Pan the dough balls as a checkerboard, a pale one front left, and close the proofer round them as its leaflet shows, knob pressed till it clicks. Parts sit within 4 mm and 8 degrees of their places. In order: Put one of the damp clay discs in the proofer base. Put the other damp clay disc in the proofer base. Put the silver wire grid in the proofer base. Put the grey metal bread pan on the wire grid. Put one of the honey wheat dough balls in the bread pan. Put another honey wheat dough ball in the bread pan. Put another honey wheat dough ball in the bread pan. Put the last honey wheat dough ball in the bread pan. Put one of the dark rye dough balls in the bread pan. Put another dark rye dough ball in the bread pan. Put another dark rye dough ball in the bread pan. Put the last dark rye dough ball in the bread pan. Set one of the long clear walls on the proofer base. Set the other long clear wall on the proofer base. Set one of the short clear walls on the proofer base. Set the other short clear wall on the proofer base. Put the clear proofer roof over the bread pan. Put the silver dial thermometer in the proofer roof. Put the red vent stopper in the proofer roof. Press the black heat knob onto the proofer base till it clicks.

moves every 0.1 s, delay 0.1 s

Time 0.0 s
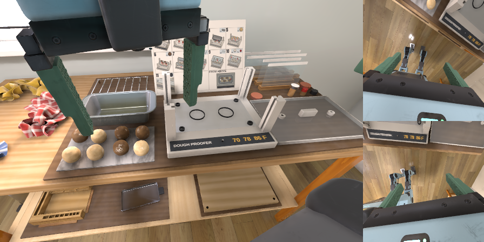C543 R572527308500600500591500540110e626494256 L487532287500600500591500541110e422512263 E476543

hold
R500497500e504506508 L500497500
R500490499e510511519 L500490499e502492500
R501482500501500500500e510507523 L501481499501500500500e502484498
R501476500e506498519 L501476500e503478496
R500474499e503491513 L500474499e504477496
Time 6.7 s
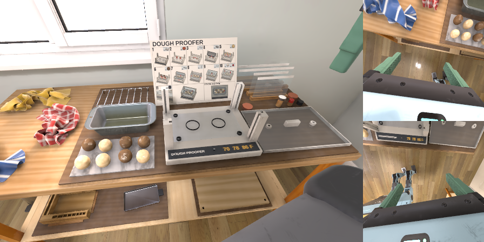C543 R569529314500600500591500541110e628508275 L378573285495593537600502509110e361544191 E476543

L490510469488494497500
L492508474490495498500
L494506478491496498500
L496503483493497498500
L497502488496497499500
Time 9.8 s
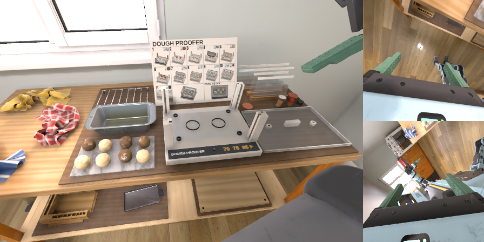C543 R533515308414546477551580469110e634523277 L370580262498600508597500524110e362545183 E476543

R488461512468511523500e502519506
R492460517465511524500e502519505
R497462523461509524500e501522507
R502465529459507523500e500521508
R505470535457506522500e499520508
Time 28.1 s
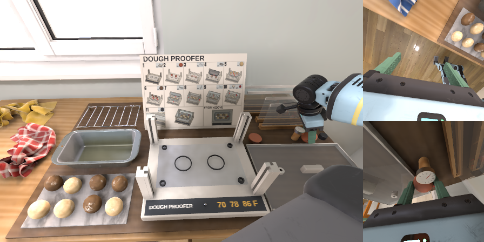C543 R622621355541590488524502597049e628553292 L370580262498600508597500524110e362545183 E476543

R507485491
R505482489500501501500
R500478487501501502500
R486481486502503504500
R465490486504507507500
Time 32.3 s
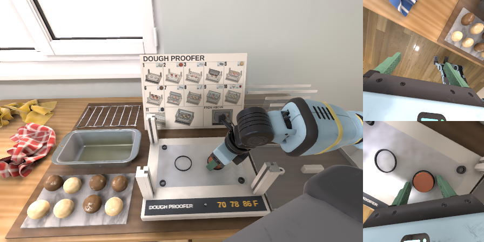C543 R528620327479596521574501567067e615563304 L370580262498600508597500524110e362545183 E476543

R500485500
R498473503499500499500
R494462509
R489458517498500498500
R483461525497499496500
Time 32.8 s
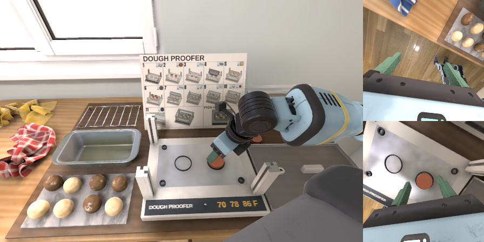C543 R527609329480596520575501567067e614560307 L370580262498600508597500524110e362545183 E476543

R479467532496499495500
R476472536495499495500e459491526
R475476538495499495500e458489523
R475478539496499495500e454488521
R475480539496499495500e452487518
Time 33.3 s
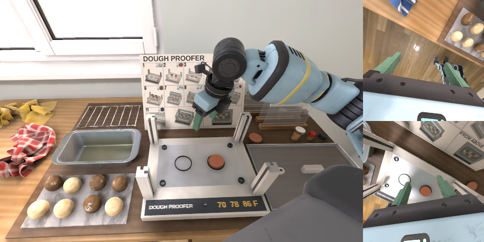C543 R515591347488599511573501568067e594556320 L370580262498600508597500524110e362545183 E476543

R475480539496499494500e449484515
R475480538496499495500
R477482536496499495500
R483490529498500496500
R489499519499500497500
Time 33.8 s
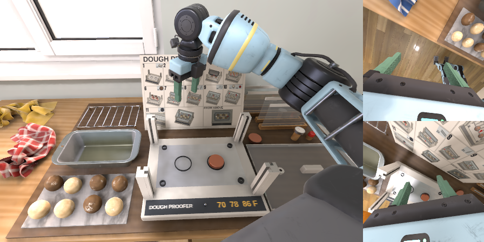C543 R502580368497600501572501570067e566547328 L370580262498600508597500524110e362545183 E476543

R495505510
R498504505
hold
hold
hold
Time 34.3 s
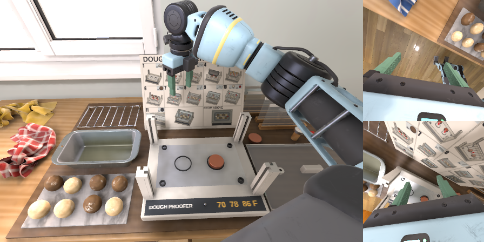C543 R498580373500600500572500570067e557545328 L370580262498600508597500524110e362545183 E476543

R500500500 B500500496
B500501486
B500502471
B500502457
B501502445
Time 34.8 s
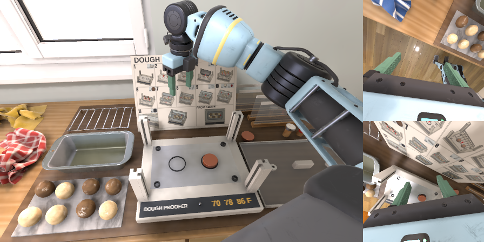C543 R498580373500600500572500570067e555545329 L370580263498600508597500524110e363545181 E476543

B501503437
B500504432
B500504430
B501503432
B501503438
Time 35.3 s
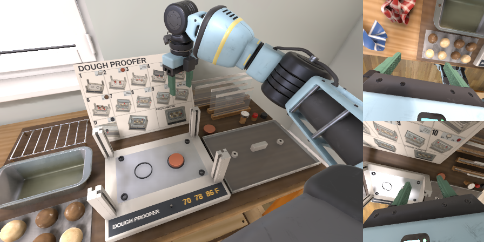C543 R498580373500600500572500570067e554545329 L370580263498600508597500524110e363545180 E476543

B500503447
B500502459
B500501473
B500501488
hold
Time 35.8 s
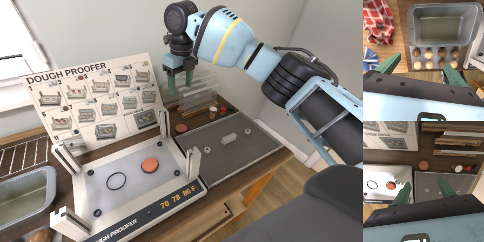C543 R498580373500600500572500570067e557545328 L370580262498600508597500525110e362545183 E476543

hold
hold
hold
hold
hold
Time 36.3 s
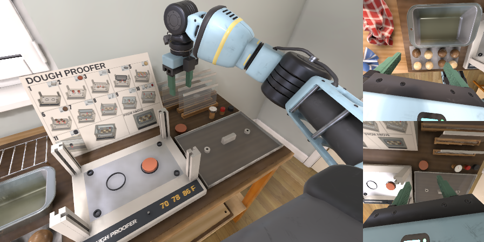C543 R498581373500600500572500570067e557545328 L370580262498600508597500524110e362545183 E476543

hold
E505501
E525507
E556516
E590526
E615533
E626536
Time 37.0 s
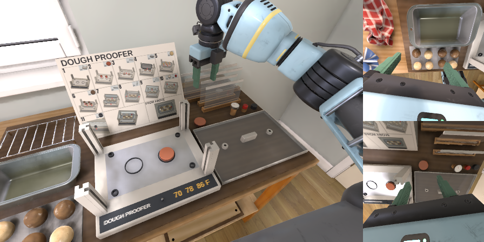C546 R519580372500600500581500559067e571544319 L376580281499600509599500511110e357544203 E484545

E621535
E599529
E565519
hold
hold
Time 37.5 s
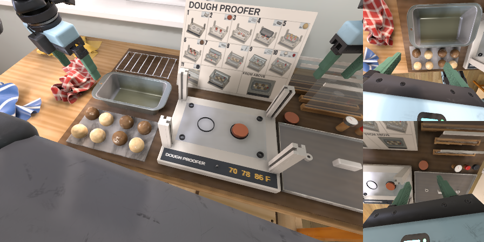C557 R601576333500600500600500498067e610541259 L432576347504600507586500448110e370540296 E521556

hold
hold
hold
hold
R500509500
R500519501
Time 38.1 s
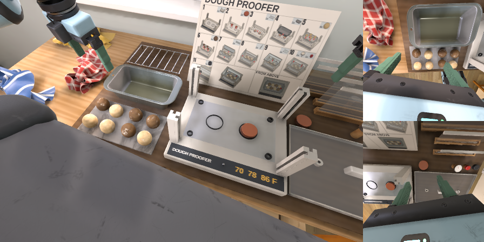C557 R605576328500600500600500493067e611540254 L437576350505600507583500444110e373540302 E524557

R501532501
R501541501
R501547500
R500547500
R500544500
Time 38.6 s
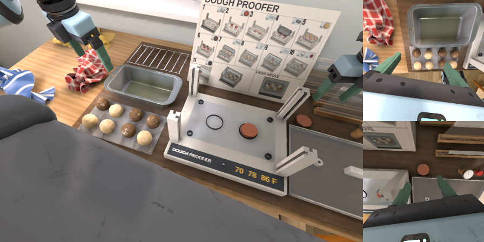C557 R605597328500600500600500493067e612550252 L437576350505600507583500444110e373540302 E524557

R500539501e498515498
R500528501
R500518500
R500509500
hold
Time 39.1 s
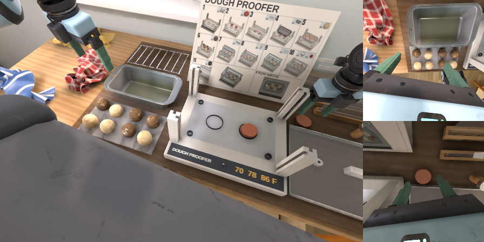C557 R605613328500600500600500493067e611558252 L437576350505600507583500444110e373540302 E524557

R500500500
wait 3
R500503499
R499507499
R499512499499500500500
R499516498
R499517499
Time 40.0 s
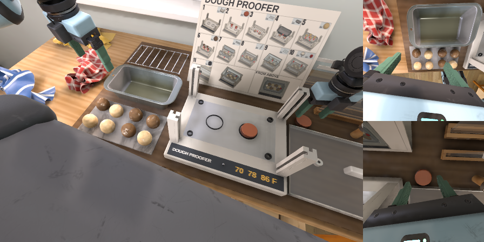C557 R605616328500600500600500493067e610560252 L437576350505600507583500444110e373540302 E524557

R500515500
R500512500
R500508500
hold
hold
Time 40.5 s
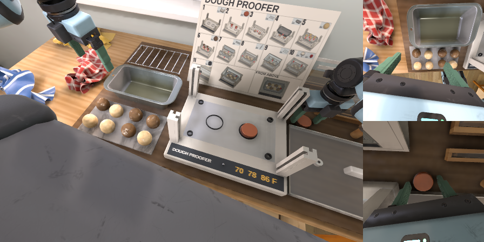C557 R605624328500600499600500493067e609564251 L437576350505600507583500444110e373540302 E524557

hold
R500500500500500500480
hold
hold
R500500500500500500496
R500495500
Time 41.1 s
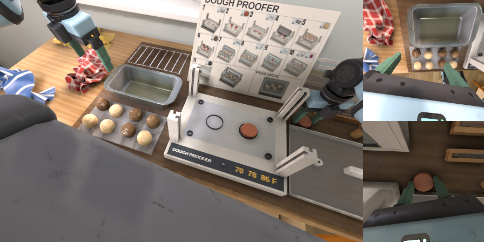C557 R605624328500600499600500493049e609564251 L437576350505600507583500444110e373540302 E524557

R500486500
R500472500
R499459500
R499451500e506476501
R500449499e505473502
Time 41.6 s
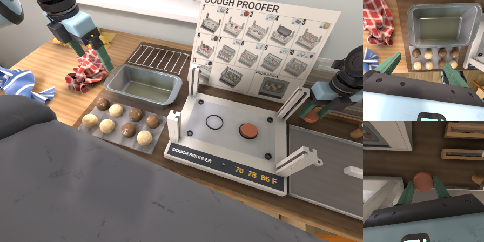C557 R605612328500600500600500493049e611559251 L437576350505600507583500444110e373540302 E524557

R497448499
R491449499
R480454499
R467463498e494482507
R457475498e493483507
